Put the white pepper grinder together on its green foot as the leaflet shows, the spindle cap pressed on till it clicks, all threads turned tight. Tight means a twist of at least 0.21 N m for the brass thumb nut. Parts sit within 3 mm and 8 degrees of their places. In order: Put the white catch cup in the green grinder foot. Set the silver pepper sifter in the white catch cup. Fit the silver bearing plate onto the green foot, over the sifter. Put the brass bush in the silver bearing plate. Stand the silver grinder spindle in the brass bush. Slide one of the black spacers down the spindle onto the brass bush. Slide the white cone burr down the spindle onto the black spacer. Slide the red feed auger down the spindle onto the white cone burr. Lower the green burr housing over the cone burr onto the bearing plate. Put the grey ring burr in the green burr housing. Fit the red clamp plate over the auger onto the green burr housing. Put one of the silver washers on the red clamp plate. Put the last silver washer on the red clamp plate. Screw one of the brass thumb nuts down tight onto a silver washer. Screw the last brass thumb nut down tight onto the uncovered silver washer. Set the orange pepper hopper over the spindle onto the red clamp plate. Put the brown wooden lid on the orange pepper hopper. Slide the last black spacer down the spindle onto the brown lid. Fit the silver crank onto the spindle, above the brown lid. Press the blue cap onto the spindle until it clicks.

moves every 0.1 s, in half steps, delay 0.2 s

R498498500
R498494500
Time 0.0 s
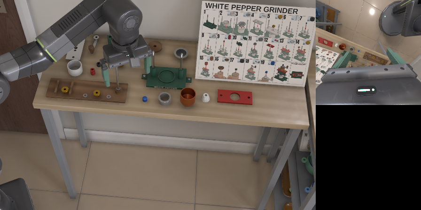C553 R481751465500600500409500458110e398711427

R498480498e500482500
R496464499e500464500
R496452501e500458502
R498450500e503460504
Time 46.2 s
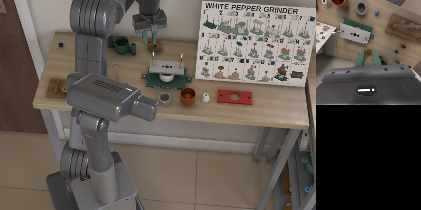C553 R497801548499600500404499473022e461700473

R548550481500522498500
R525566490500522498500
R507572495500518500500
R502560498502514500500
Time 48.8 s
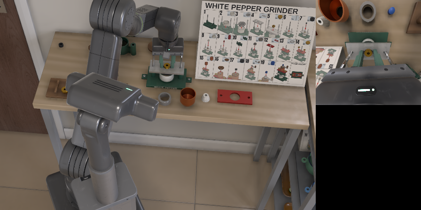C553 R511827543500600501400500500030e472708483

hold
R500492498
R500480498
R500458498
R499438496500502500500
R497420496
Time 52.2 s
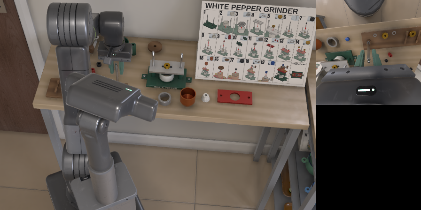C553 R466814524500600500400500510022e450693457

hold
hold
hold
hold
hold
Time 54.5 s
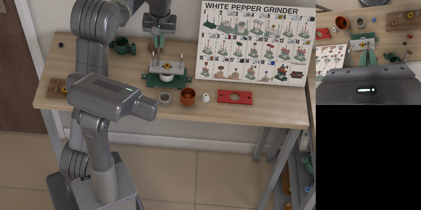C553 R505795540499600500400499509007e463697465

R513502504502500498500
R504498499
hold
hold
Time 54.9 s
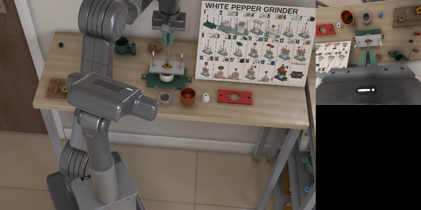C553 R511796543500600500400500508007e467699470

hold
hold
R497498496
hold
R498498498
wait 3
R497504496
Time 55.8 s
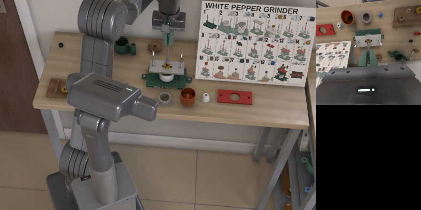C553 R511796543500600501400500508007e467699470

R497510496
R498516498
R500520498
R499518496
R500514498
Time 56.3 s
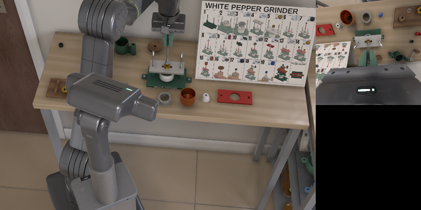C553 R511798543500600501400500508007e467700471

R498506498
hold
hold
hold
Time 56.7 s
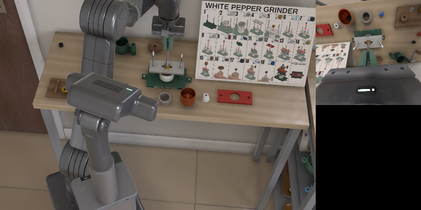C553 R511802543500600501400500508007e468700472

R500500498500500500514
hold
hold
hold
hold
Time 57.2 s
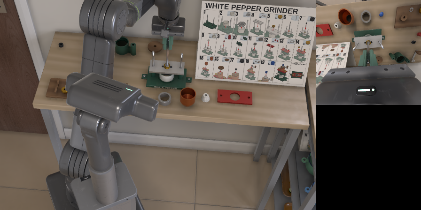C553 R511801543500600501400500508018e468700472

hold
R497490496
R497478496498500500500
R500458498496500501500
R500440498496500501500
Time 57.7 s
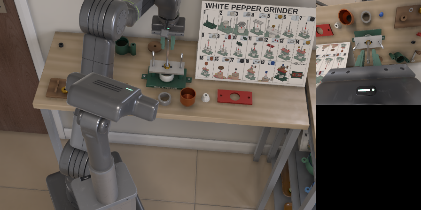C553 R511800542500600500400500508021e468700472

R499422496494500501500
R495412495490500500500
R486428498490500500500
R474456502490500502512
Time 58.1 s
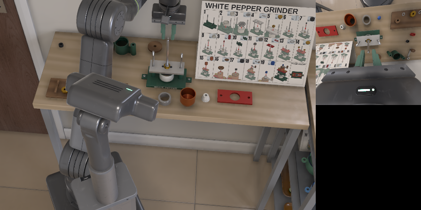C553 R511788542499600497400500508021e467699469

R458494506488500502500
R443526511488500500500
R433550512490500500500
R427562513490500502500
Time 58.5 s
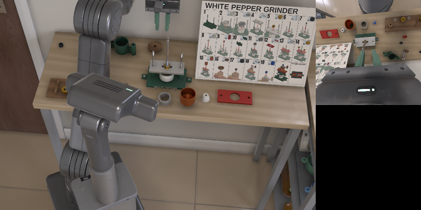C553 R504780543499599487400500508021e464699470

R425566514488500502500
R425566515490500502500
R427566513490500502500
R427566513490500502500
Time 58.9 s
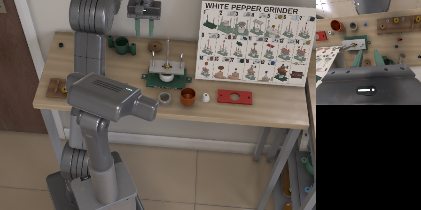C553 R488794547498598479400500508033e460702477

R427566513490500502500
R425564514490500502500
R425564514490500502500
R427566513490500500500
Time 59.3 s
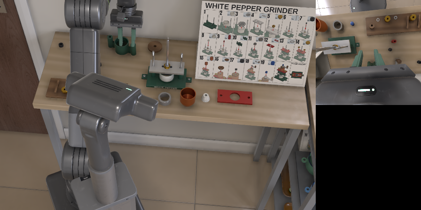C553 R474807551498596472400500508033e454709487

R427566513490500500500
R427564513492500501500
R435560512492500501500
R445554510492500501500
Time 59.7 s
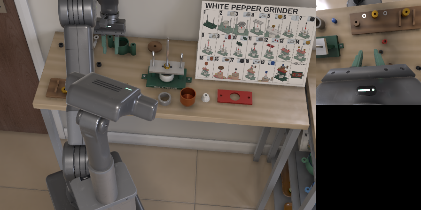C553 R456824555498593463400501508033e446718498

R458544506
R474532504498500502500
R490514500
R498504498500502500500
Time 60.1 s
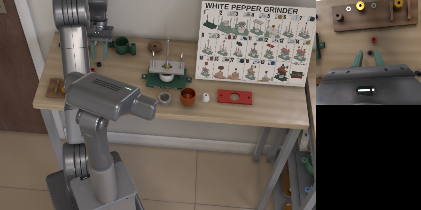C553 R445835558497591458400501508033e440727506

hold
R500498498500500500500
hold
R500504498
R500510498
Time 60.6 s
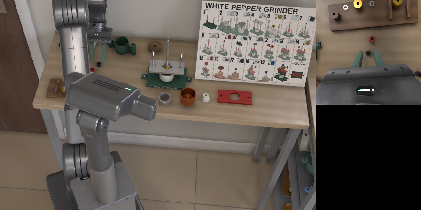C553 R444837558497591458400500508033e439729508

R500518498
R502524498
R502522498
R500514498
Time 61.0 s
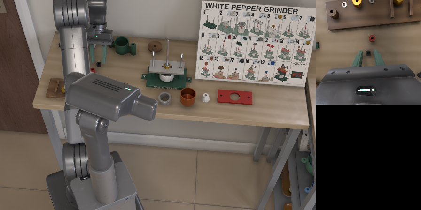C553 R444840558497591458400500508033e439730509

R500506498
hold
hold
R498498498500500500467
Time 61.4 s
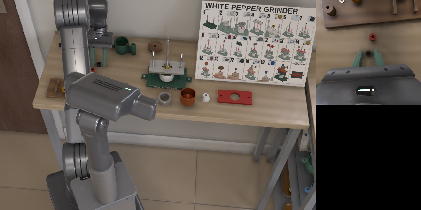C553 R444843558497591458400500508033e439732510

hold
hold
hold
hold
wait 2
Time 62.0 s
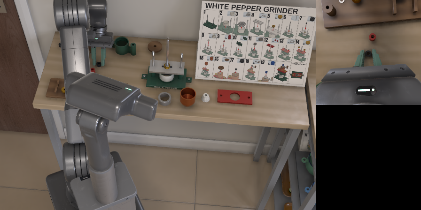C553 R444843558497591458400500508018e439732510

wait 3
R501490496
R503480495
R512464496
R521450493
R539436488
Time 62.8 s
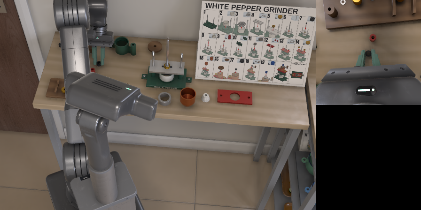C553 R444841558496591458400500508018e439731509

R552426486
R562424484
R564426484
R566426482
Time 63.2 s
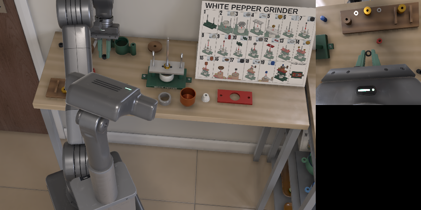C553 R451830556496591458400500508018e444724503

R568426481
R570426481
R570428483
R574434481
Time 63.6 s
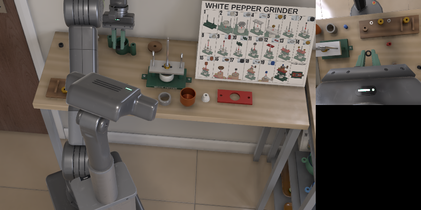C553 R468811552496591458400500508018e452716496

R576438480
R580442480
R582444479
R582448477
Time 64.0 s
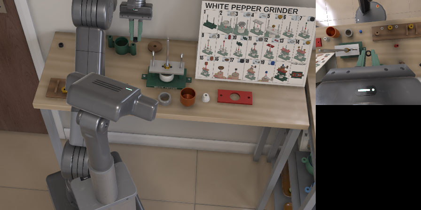C553 R482798549496591458400500508016e459711490

R580452480
R568468481
R552484486
R531500491
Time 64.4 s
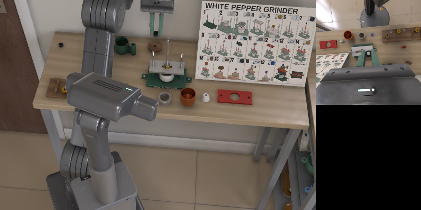C553 R500786544496591458400500508017e467710487

R515510494
R505508495
hold
hold
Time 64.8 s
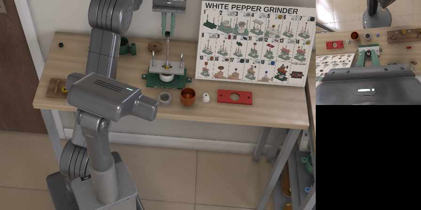C553 R511784542496591458400500508017e470711487

hold
R497506496
R497512496
R500518498
R500522498500500500500
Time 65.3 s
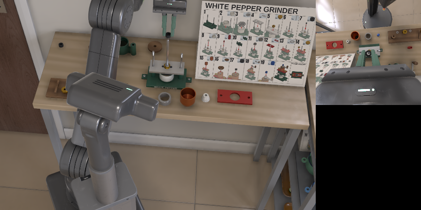C553 R511786542497591458400500508017e471711487

R499534496
R499546496
R500560498
R498568498
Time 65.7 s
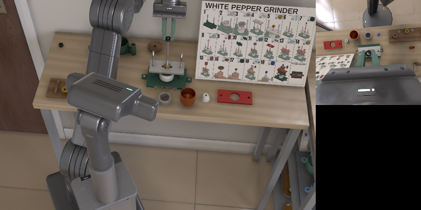C553 R511790542496590457400500508017e471712489

R498572498
R500574498
R500572498
R500566498
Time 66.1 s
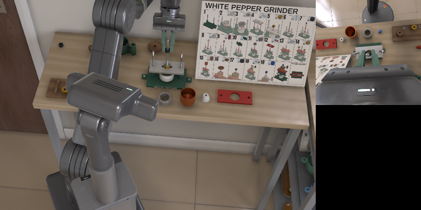C553 R511804542496590457400500508017e472716493

R497548496
R497528496
R500512498
R500502498
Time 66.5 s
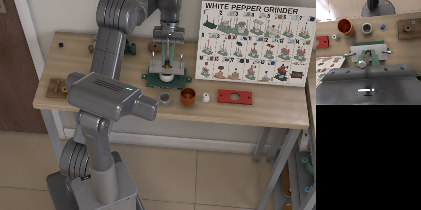C553 R511821542496590457400500508017e474721497

hold
hold
R499500496500500500511
hold
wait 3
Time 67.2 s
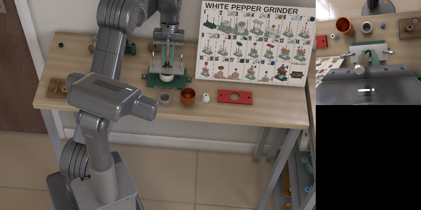C553 R511822542496590457400500508017e474721498

hold
hold
hold
R500490498
R500478498
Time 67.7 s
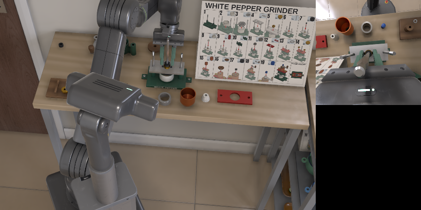C553 R511823542496590457400500508028e474721498

R498458498504500499500
R498440500506502499500
R500420500508504499500
R500406500510504500500
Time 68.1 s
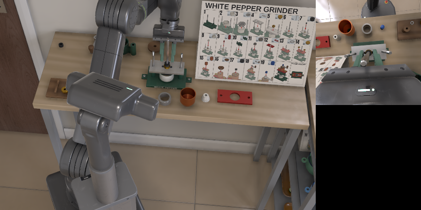C553 R511816542497591459400500508028e473719496

R498398498510504500500
R500398498510504498500
R504404499510504498500
R507418495510504498500
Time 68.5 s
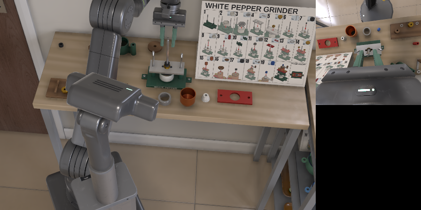C553 R511795542496594466401500511028e471711487

R518448485510504498500
R531480477510504498519
R545516467510506498500
R557544461512504498500
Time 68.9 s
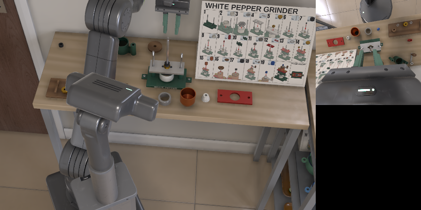C553 R514781541496596474401500515028e470705479

R560560456512504498500
R558568457510504498500
R555574461510504498500
R551578466512504496500
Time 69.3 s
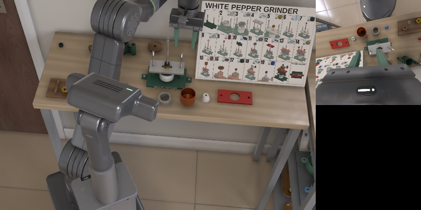C553 R527791532496598482402500518047e475703474

R549580466512504496500
R545580467512504496500
R544582469512504496500
R540584472510504497500
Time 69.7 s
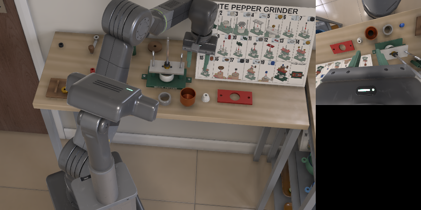C553 R538809524497599490402500521047e482705473

R531580479510504497500
R520572485510504498500
R511554490506502499500
R503538495504502497500
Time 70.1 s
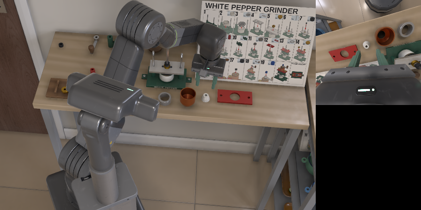C553 R546826520499600497403500524047e490710475

R498520500
R498504500
hold
hold
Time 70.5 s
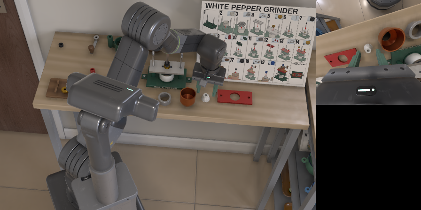C553 R547835519500600500403500525047e494713478

R500506498
R500516498
R498528498
R498534500
R498530500
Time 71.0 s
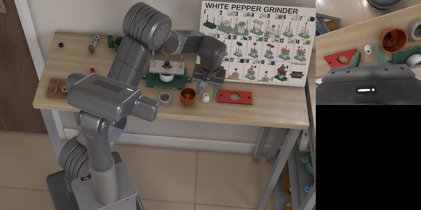C553 R548837518500600500403500525047e494714478

R500520498
R500508498
hold
R498498498500500500497
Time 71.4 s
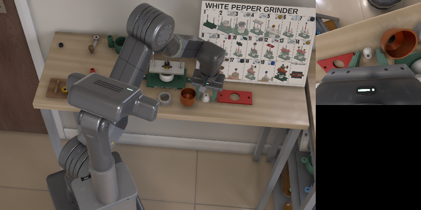C553 R548844518500600500403500525047e497717481

R498500498500500500496
hold
R500498500502500500497
hold
R498498498500500500497
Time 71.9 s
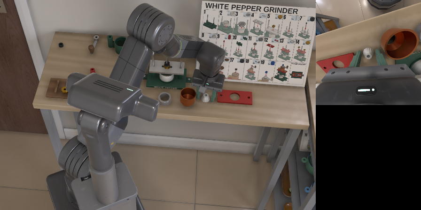C553 R547844518500600500403500525043e497717481

hold
R498498498500500500497
hold
R500498498500500500497
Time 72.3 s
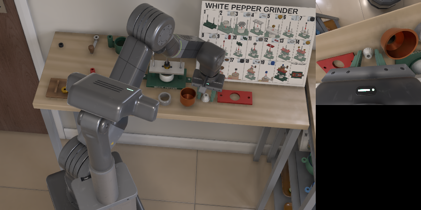C553 R547844519500600500403500525038e497717481

hold
R500500500500500500497
hold
R498500498
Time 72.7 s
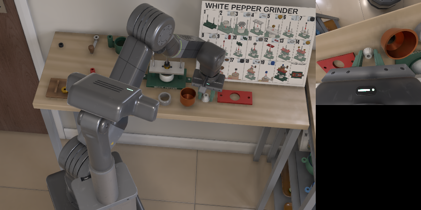C553 R548844518500600500403500525032e497717481

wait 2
R498494498
R498488498
R500474500
R500458500500498500500
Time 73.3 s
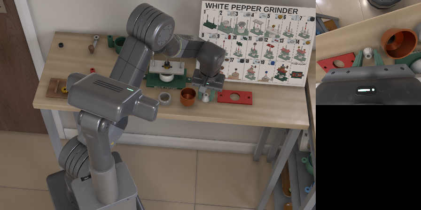C553 R547843518500600500403500525031e497717481

R498442498500496500500
R496430499500496500500
R492424501500496500500
R489424506500494500500
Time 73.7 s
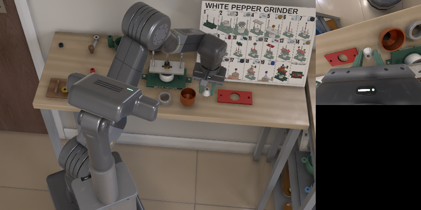C553 R547833519500600500403500524031e494713477

R481426511500494500500
R474428514500496500500
R467430519500496500500
R463432522500494500500
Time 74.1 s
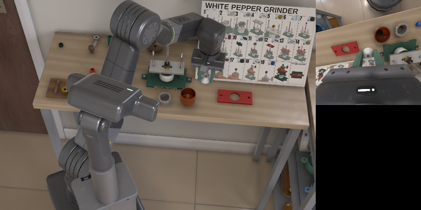C553 R544817521500600500402500520031e487706471

R465434520500494500500
R465432520500496500500
R463434522500496500500
R461438522500494500500
